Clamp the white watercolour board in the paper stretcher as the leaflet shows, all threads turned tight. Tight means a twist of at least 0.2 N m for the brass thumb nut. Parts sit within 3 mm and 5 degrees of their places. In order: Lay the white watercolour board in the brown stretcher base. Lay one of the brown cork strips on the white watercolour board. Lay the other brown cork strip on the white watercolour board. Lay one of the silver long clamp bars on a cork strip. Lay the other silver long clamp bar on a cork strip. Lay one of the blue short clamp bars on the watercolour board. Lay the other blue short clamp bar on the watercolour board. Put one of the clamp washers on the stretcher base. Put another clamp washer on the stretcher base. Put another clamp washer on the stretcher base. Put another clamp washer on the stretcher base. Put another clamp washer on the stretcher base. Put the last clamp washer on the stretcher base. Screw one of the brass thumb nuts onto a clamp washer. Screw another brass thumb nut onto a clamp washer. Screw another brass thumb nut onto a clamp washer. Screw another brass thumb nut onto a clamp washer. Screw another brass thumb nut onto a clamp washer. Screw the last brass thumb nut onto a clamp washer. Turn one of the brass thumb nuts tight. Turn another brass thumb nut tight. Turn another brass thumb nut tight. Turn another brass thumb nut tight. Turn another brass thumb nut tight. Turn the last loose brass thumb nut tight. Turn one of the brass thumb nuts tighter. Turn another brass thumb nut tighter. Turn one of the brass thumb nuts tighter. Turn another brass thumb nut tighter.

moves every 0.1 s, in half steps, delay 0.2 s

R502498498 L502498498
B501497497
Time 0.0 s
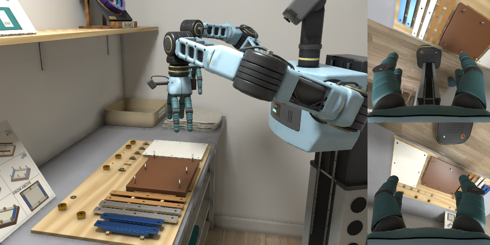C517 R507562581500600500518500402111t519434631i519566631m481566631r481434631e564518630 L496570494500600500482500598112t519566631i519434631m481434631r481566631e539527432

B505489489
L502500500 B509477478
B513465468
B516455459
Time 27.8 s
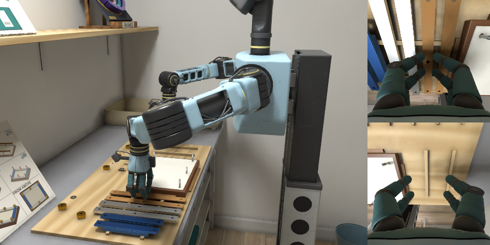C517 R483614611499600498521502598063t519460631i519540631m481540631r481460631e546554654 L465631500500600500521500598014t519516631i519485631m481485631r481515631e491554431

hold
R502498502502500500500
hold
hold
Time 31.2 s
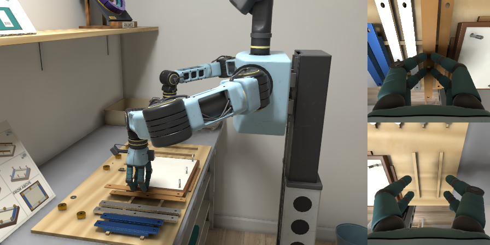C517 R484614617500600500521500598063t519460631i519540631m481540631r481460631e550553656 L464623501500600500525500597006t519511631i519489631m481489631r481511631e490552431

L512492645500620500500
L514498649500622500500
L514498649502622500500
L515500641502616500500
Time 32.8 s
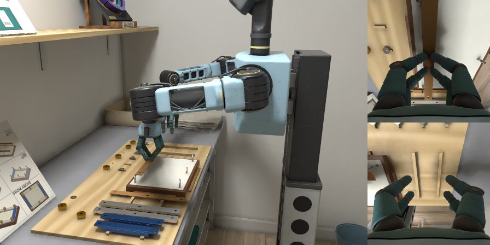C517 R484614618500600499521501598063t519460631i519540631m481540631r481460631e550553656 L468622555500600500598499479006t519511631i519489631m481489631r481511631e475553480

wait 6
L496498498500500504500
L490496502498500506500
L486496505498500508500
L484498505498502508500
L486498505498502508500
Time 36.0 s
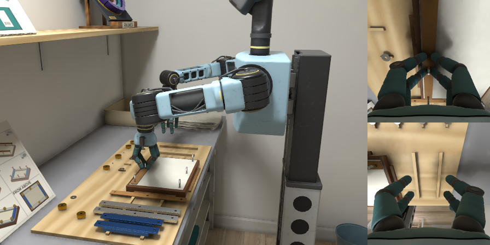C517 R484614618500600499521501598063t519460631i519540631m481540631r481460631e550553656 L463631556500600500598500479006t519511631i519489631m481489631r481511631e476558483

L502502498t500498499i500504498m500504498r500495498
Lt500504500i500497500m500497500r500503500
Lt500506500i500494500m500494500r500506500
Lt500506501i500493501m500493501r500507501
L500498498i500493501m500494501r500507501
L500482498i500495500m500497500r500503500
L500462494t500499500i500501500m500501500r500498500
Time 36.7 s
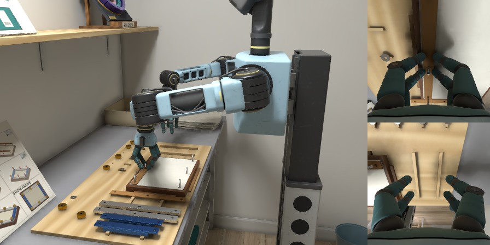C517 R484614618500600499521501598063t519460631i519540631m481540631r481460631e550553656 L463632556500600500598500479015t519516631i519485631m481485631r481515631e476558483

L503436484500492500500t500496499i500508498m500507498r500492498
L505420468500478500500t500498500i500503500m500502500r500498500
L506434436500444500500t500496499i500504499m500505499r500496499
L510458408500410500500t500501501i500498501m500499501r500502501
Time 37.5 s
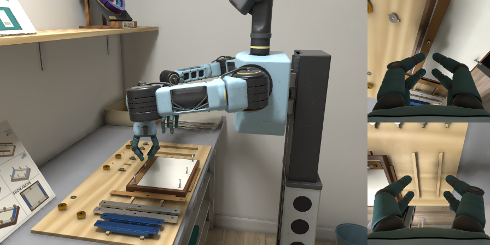C517 R484614618500600499521501598063t519460631i519540631m481540631r481460631e550553656 L464617542499600500597501524013t519515631i519485631m481486631r481515631e475551467

L511506384498382498500
L510514402498396500500
L509530426498424500500
L506546448498454500500
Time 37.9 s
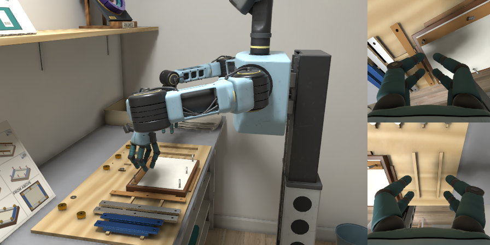C517 R484614618500600499521501598063t519460631i519540631m481540631r481460631e550552656 L466617520499600501554500584015t519515631i519484631m481485631r481515631e481550446

L505558470498478498500
L503560484
L502548494
L502528498
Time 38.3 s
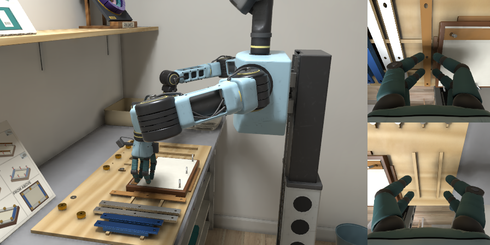C517 R484614617500600500521500598063t519460631i519540631m481540631r481460631e550552656 L467624510500600500521500598015t519515631i519484631m481485631r481515631e486553438

hold
L502502498
hold
hold
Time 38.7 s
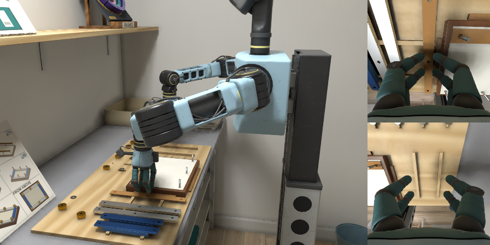C517 R484614618500600500521500598063t519460631i519540631m481540631r481460631e550552656 L467631509500600499520501598015t519515631i519484631m481485631r481515631e486555438

L502500500
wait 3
L498506498502502502500
L496514496
L496520496
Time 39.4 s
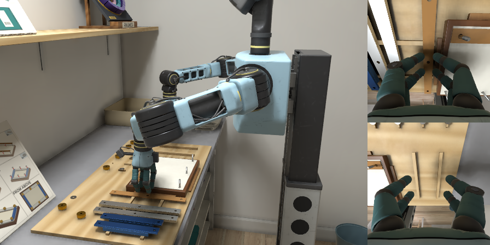C517 R484614618500600500521500598063t519460631i519540631m481540631r481460631e550552656 L467631509500600499521500598015t519515631i519484631m481485631r481515631e486555438

L498522496500502500500
L500518498
L502512500t500495500i500505500m500505500r500495500
L502508500
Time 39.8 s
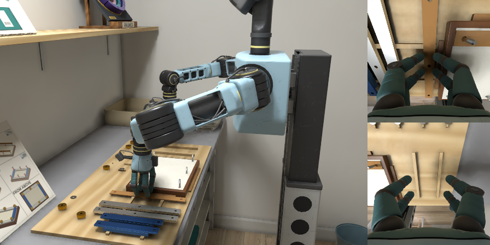C517 R484614618500600500521500598063t519460631i519540631m481540631r481460631e550552656 L466635509500600500522500598015t519515631i519484631m481485631r481515631e486556438

Lt500495500i500505500m500505500r500495500
Lt500495500i500506500m500506500r500495500
L502504498t500501500i500505500m500505500r500495500
Lt500498498i500504498m500504498r500496498
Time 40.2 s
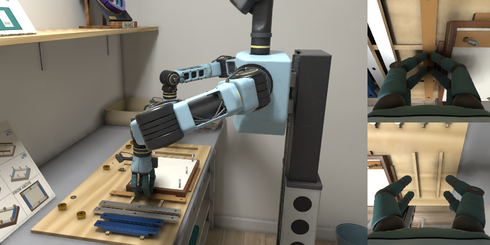C517 R484614618500600500521500598063t519460631i519540631m481540631r481460631e550552656 L466635509500600500522500598006t519511631i519489631m481489631r481511631e486557439

Lt500494497i500509496m500509496r500491496
Lt500490496i500513493m500513493r500486493
L502504498
L502496498
L502484498m500514494
L502466498
L504448500
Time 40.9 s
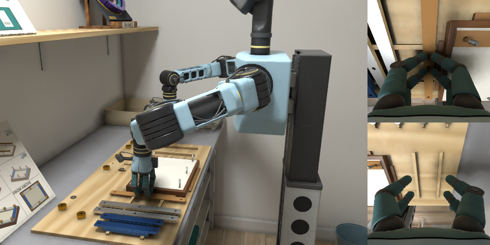C517 R484614618500600499521500598063t519460631i519540631m481540631r481460631e550552656 L466635509500600500522500598006t519511631i519489631m481489631r481511631e486557439

L510426508500506500500
L521412523500518500500
L540426550500552500500e477470531
L559452572500588500500e466478557
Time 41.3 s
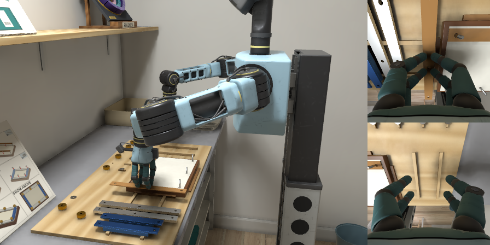C517 R484614618500600500521500598063t519460631i519540631m481540631r481460631e550552656 L467625510499600500524500597006t519511631i519489631m481489631r481511631e486554437

L575480591500612500500
L582492599500620500500
L588498605500622498500
L588500604500622498500
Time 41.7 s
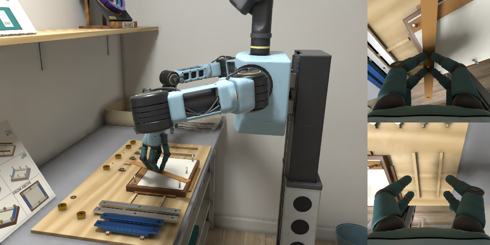C517 R484614618500600500521500598063t519460631i519540631m481540631r481460631e550553656 L477617523499600500569500572006t519511631i519489631m481489631r481511631e481550445

L584500599500614498500
L575502589502604500500
L555514566502578500500
L536526541502550500500
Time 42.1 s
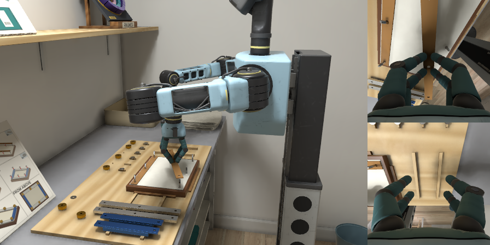C517 R484614618500600500521500598063t519460631i519540631m481540631r481460631e550553656 L492617541500600499600500509006t519511631i519489631m481489631r481511631e475551465

L519526519502524498500
L508518504
hold
hold
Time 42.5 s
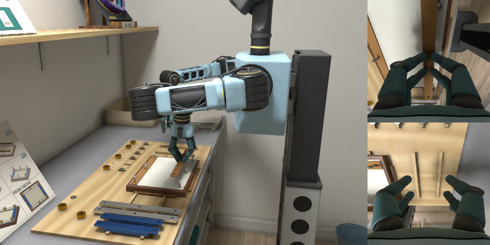C517 R484614618500600500521500598063t519460631i519540631m481540631r481460631e550553656 L498621549500600500598500478006t519511631i519489631m481489631r481511631e475553477

hold
L502500498
hold
hold
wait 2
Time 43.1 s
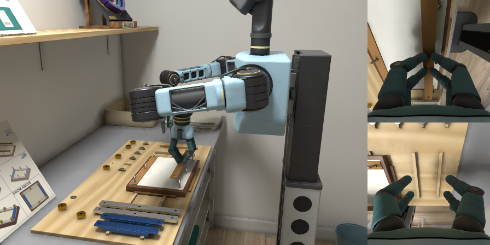C517 R484614618500600499521501598063t519460631i519540631m481540631r481460631e550553656 L498622549501600500598499478006t519511631i519489631m481489631r481511631e475554476

hold
L506498498498500500500
L512498496496500498500
L518498495494500496500
L520498495494500494500
L518498497494500494500
L514498497494500494500
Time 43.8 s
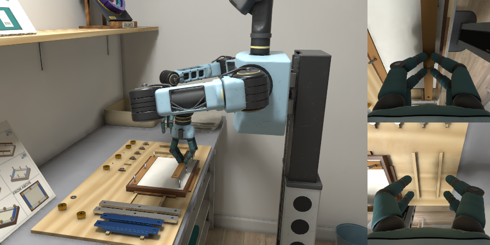C517 R484614618500600499521501598063t519460631i519540631m481540631r481460631e550553656 L499622548502600498598498478006t519511631i519489631m481489631r481511631e475554478

L508500498494500496500
L506502498494500496500
L502508498
L502512498
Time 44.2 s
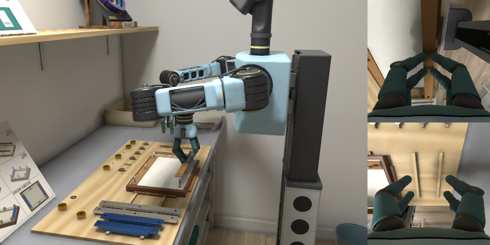C517 R484614618500600499521501598063t519460631i519540631m481540631r481460631e550553656 L502622548505600495597494478006t519511631i519489631m481489631r481511631e475554479

L502518498
L502520498
L502522498
L502522498
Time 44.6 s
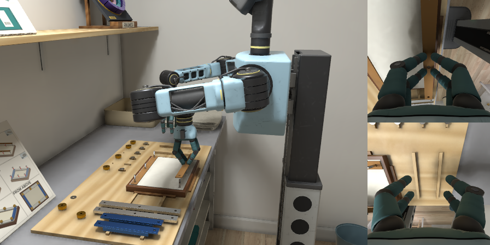C517 R484614618500600499521501598063t519460631i519540631m481540631r481460631e550553656 L502624548507600493597492479006t519511631i519489631m481489631r481511631e475555480

L502522498
L502522498502500500500
L502522496508500506500
L504520494516500513500
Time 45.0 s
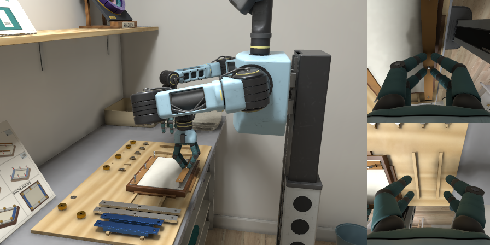C517 R484614618500600499521501598063t519460631i519540631m481540631r481460631e550553656 L502628548507600493597492479006t519511631i519489631m481489631r481511631e476557481

L504512494514500513500
hold
hold
hold
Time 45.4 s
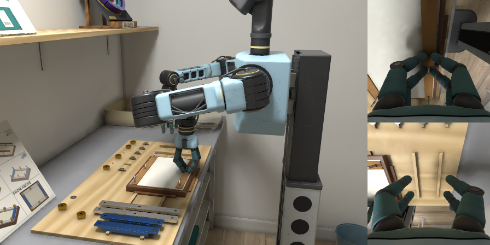C517 R484614618500600499521501598063t519460631i519540631m481540631r481460631e550553656 L502631548501600499598499478006t519511631i519489631m481489631r481511631e476558478

L502500498
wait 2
Lt500492497i500512495m500512495r500488495
L502502498t500498498i500505497m500505497r500495497
Lt500504500i500497499m500497499r500503499
Lt500506500i500494500m500494500r500506500
Lt500506501i500493501m500493501r500507501
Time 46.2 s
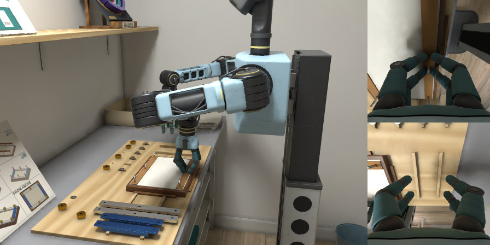C517 R484614618500600499521501598063t519460631i519540631m481540631r481460631e550553656 L502631548500600500598500478006t519511631i519489631m481489631r481511631e476558478

L500498496i500494501m500493501
L500484496t500501500i500497500m500497500r500502500
L500464496t500499500i500501500m500501500r500498500
L494438488502496500500t500496499i500507498m500508498r500493498
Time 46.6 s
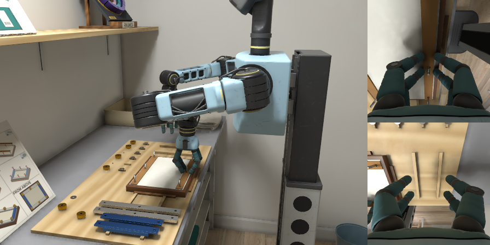C517 R484614618500600499521501598063t519460631i519540631m481540631r481460631e550553656 L502632548500600500598500478018t519517631i519483631m481483631r481517631e476558478

L483422475500486500500t500499500i500501500m500501500r500499500
L460434442500458500500t500497499i500505498m500505498r500495498
L439458410498430500500t500501501i500499501m500498501r500502501
L424482385498410500500
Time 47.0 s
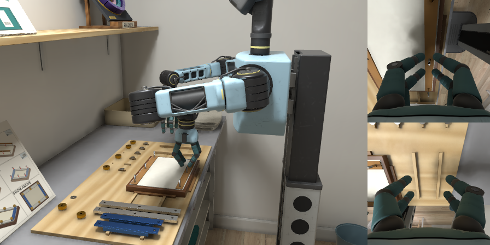C517 R484614618500600499521501598063t519460631i519540631m481540631r481460631e550553656 L501623546500600501598500481013t519515631i519486630m481486630r481514631e475554475

L417494377498404500500i500498501m500498501
L415498375498402500500r500501500
L415500375498402500500e555486374
L415500375498402502500e560486390
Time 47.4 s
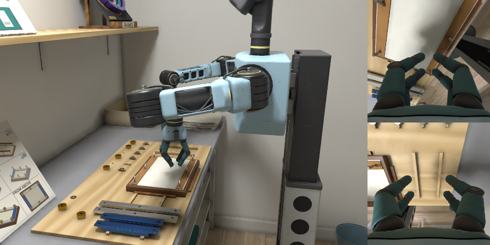C517 R484614618500600499521501598063t519460631i519540631m481540631r481460631e550553656 L489617529501600501596499527015t519516631i519485631m481485631r481515631e478551454

L415502375498402502500e564488402
L419504379498404502500e561492420
L426510389498412500500
L441524414498432500500
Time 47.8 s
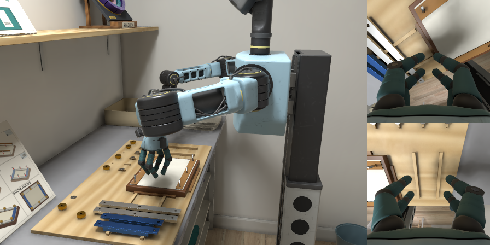C517 R484614618500600499521501598063t519460631i519540631m481540631r481460631e550553656 L474617508500600501565499576015t519516632i519485631m481485631r481515631e488549433

L460540440498454502500
L479554467
L491558486498490502500
R502500500 L500544494
